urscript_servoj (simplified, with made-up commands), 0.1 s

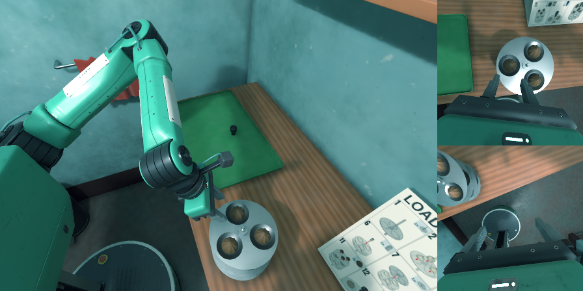R joints 124 51 -96 118 -62 98 -112, 451 -218 302, 0 0 -100, 0 -100 0, 110. L joints 117 27 -104 117 -95 76 87, 539 44 214, 43 -3 -90, -8 -100 0, 47. Torso joints 525. Base. Camera 517 -195 706, 7 66 -74, 99 -16 -4
right: servoj([2.1624, 0.8925, -1.6794, 2.0597, -1.0780, 1.7076, -1.9604])
right: rq_move(0)
left: servoj([2.0435, 0.4661, -1.8070, 2.0454, -1.6583, 1.3298, 1.5170])
left: rq_move(146)
set_torso([0.525])
set_base([0.000, 0.000, 0.0000])

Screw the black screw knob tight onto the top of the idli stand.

right: servoj([2.1630, 0.8932, -1.6793, 2.0613, -1.0779, 1.7079, -1.9596])
left: servoj([2.0213, 0.5880, -1.8359, 2.0452, -1.6359, 1.3144, 1.3867])
set_base([0.000, 0.000, -0.0004])
